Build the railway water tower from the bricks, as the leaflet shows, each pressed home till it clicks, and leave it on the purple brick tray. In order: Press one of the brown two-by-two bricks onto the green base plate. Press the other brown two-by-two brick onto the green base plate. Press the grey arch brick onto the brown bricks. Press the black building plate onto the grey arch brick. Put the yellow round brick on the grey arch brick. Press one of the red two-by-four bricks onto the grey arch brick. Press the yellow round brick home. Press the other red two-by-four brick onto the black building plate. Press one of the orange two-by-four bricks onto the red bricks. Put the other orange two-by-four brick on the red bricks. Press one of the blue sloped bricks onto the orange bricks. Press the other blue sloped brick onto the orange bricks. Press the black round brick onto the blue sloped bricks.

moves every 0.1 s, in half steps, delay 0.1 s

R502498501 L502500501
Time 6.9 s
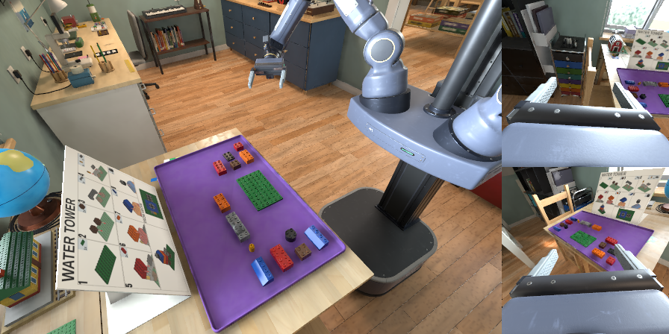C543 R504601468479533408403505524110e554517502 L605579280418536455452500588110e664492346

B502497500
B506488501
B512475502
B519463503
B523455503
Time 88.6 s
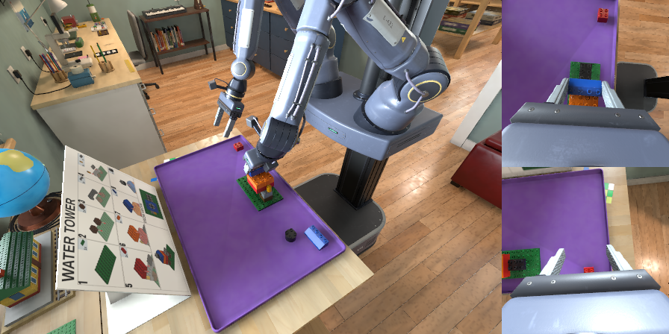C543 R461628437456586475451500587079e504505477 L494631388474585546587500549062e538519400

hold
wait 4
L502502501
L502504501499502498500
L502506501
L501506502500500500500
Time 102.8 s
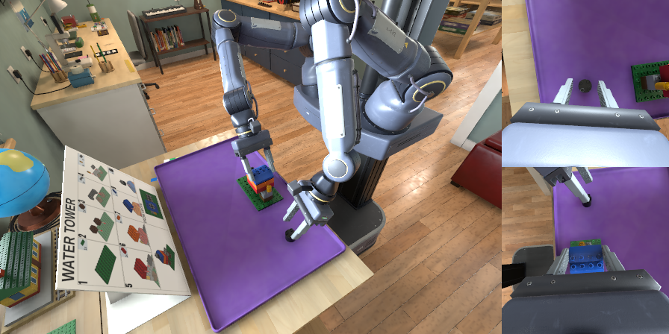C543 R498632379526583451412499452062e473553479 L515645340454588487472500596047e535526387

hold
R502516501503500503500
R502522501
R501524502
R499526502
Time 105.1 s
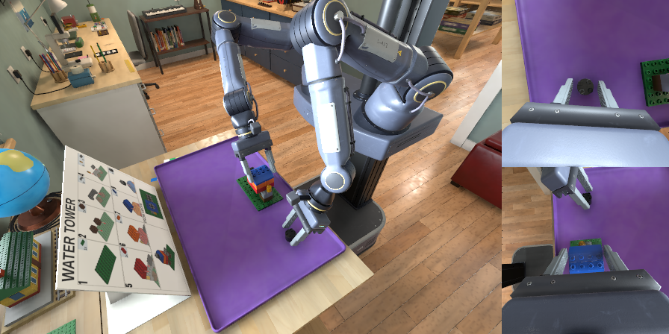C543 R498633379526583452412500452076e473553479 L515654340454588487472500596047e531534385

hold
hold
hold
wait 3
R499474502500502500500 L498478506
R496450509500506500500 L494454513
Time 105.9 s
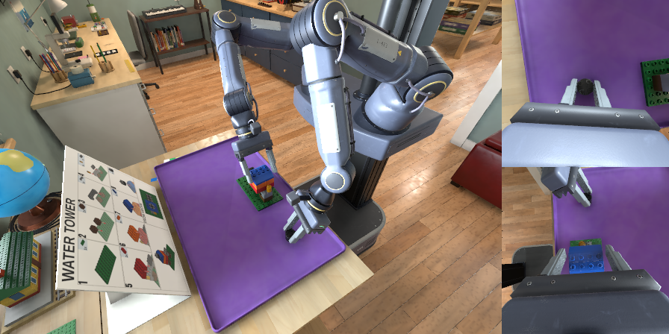C543 R498633379526583452412500452076e473553479 L515653340455588487472500596030e530534385

R477446539501518502500 L487434534e529438541
R456458571502530501500 L477428556500502500500
R445476589502536501500 L470430573
R442492594504538499500 L467434576500502500500
R439500598504538499500 L465438580
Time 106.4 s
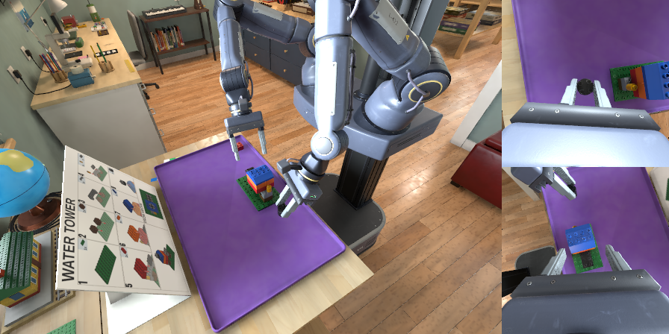C543 R489623394514584448404500473076e476540493 L509636353454588487473500596030e539518396

R441506598504536501500 L464442582500502500500
R441510598504536501500 L463448585e555452535
R440512600504538501500 L462454587500502500500
R441514596504538499500 L463468585500504500500
R445516591504536499500e530470537 L467484578
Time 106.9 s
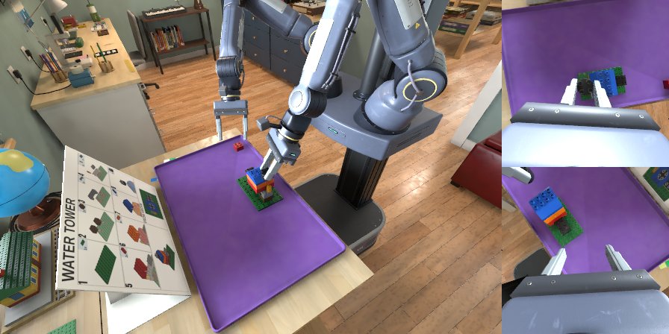C543 R472625420496586449400500507076e484529511 L499623375454588488475500597030e554503407

R453514577502530501500 L478508550
R467510555502522501500 L492524521
R484506531502512501500 L499520504
hold
R502498501 L503500497
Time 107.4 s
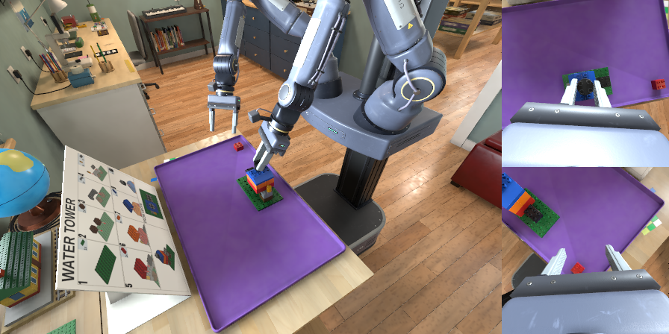C543 R463628435487587452404500527076e489524518 L495625384454588488476500597030e553505413

hold
hold
R502498499
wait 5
R505498497 L504500499
hold
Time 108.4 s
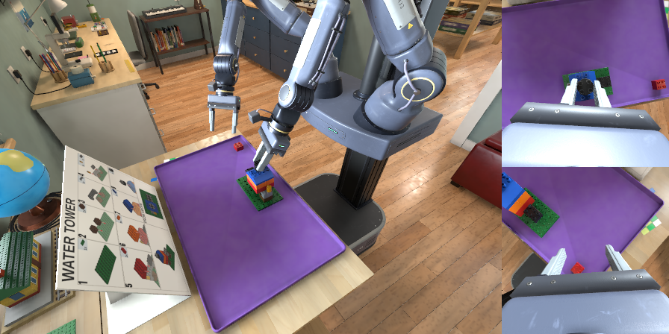C543 R463628435487587452404500527076e489524518 L495625384454588489476500597030e552505414

R502498499
hold
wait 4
L502502499
L501506496
L501506498
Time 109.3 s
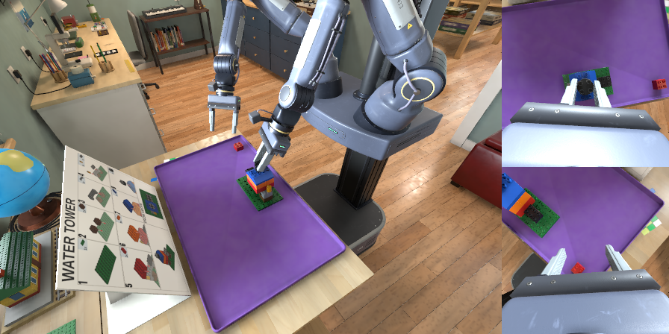C543 R463628435487587452404500527076e489524518 L495626384454588488476500597030e552505414

L502506499
L502508501
L502510499
L502512499
L502518499
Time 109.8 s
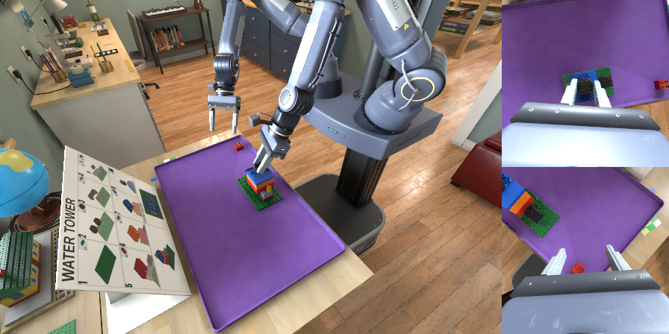C543 R463628435487587452404500527076e489524518 L495628384454588489476500597030e550508417

L502518499501500498500
hold
hold
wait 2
L502510499501500498500
L502504499500500500514
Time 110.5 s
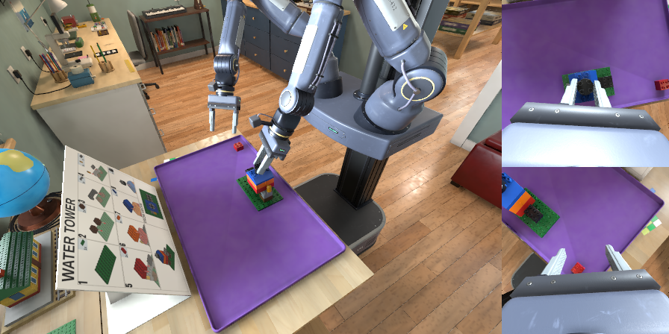C543 R463628435487587452404500527076e489524518 L495628383453588489476500597030e549509418

hold
L502502499
hold
hold
hold
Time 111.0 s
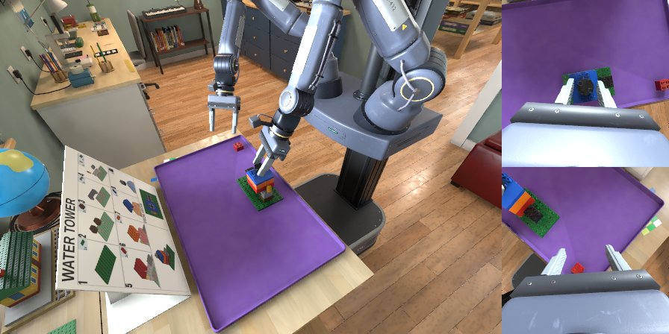C543 R463628435487587452404500527076e489524518 L495629383454588488476500597044e549509419

hold
hold
L504480501
L507458496500500500536
L526448478
L550450459
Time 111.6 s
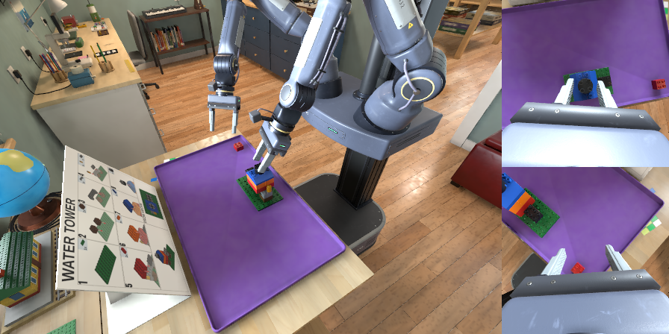C543 R463628435487587452404500527076e489524518 L496623383454588488476500597044e553505414

L567462449
L573472443
L575482443
L570488446
L559490456
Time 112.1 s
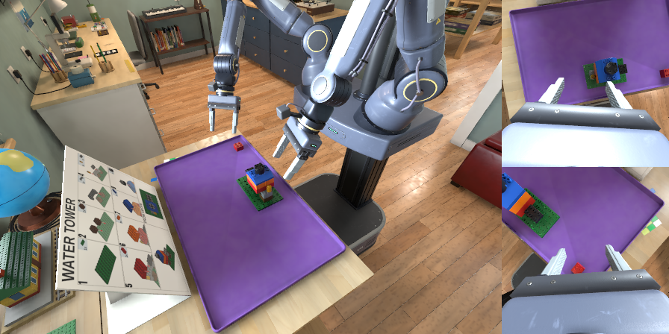C543 R463628435487587452404500527076e489524518 L513615369453588489476500597080e569495398

L544494466
L524496481
hold
hold
hold
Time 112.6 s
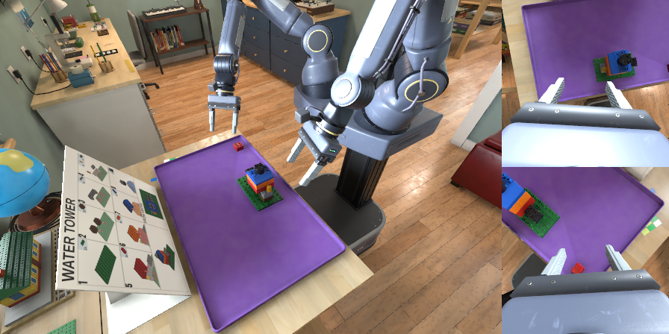C543 R463628435487587452404500527076e489524518 L520614363454588489476500597080e576493393

hold
hold
hold
L504500501
hold
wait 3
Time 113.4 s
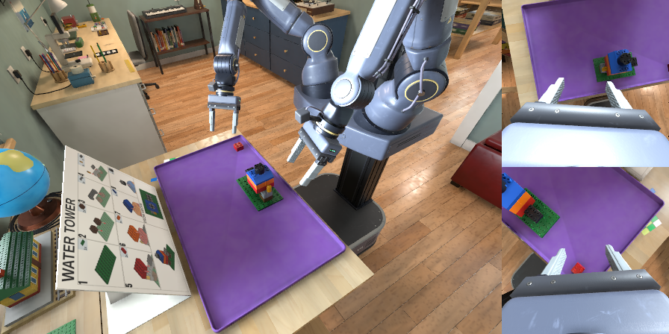C543 R463628435487587452404500527076e489524518 L521614363454588489476500597080e576493393

hold
hold
hold
hold
hold
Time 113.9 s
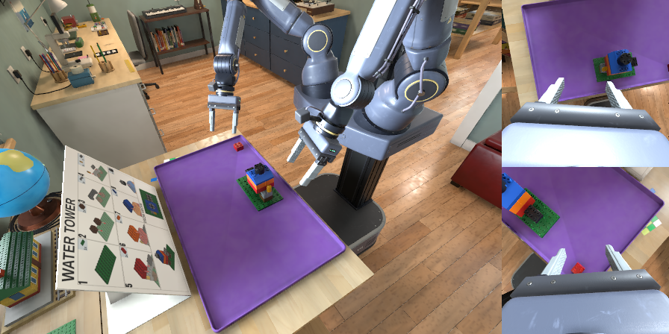C543 R463628435487587452404500527076e489524518 L520614363454588489476500597080e576493393

done
